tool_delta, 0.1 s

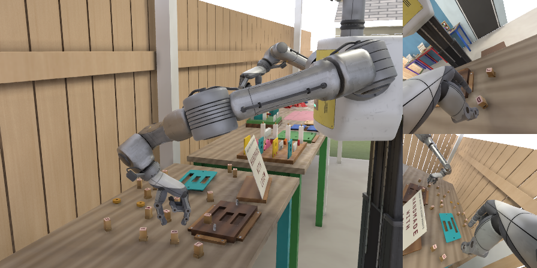R 204 194 1692, -18 98 -10, -86 -21 -46, 25, tips 14 22 134, 17 79 135, 7 47 80, -11 44 72. L -85 477 1038, 0 100 0, -100 0 -2, 24, tips 14 -23 134, 16 -79 136, 6 -47 80, -11 -43 71. Base. Camera 543, 0 21 98, 100 1 0

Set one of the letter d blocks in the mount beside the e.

R500500500500500500499t501500500i500500500m500501500r500500500 L507499516500500499495t500498499i500503499m500500500r500499499 B500500500
